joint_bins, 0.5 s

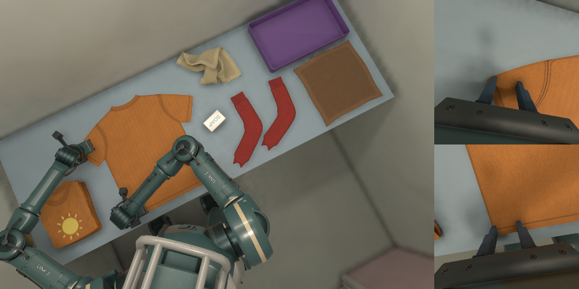R joints 73 -9 -102 100 71 -83 111, 248 124 819, 0 2 -100, 1 -100 -2, 40. L joints 86 36 -111 84 -107 56 -124, 570 205 816, 31 0 -95, 0 -100 0, 40. Torso joints 382. Base. Camera 199 -188 2061, 12 -6 -99, -45 -89 0

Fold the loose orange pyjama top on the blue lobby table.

126 128 126 126 126 130 127 92 128 128 128 127 128 128 128 93 128 128 128 128
